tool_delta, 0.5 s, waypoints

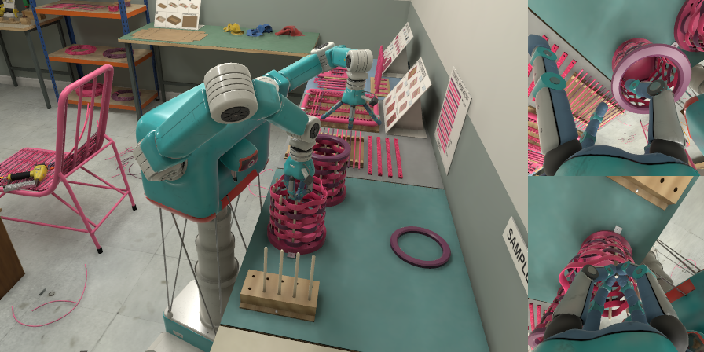R 104 667 931, -1 100 -1, -83 -1 56, 1, tips 0 -7 122, 8 0 122, 0 8 123, -7 0 123. L 309 599 1272, 0 100 -1, -21 -1 -98, 39, tips 0 26 123, 95 0 110, 0 -26 123, -95 0 109. Base. Camera 880, 1 54 84, 100 -2 0

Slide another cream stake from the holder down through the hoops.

R499500510502501500499t500519487i471498476m501471476r529498476 L500500500500500500501t500501500i502500498m500500500r498500498
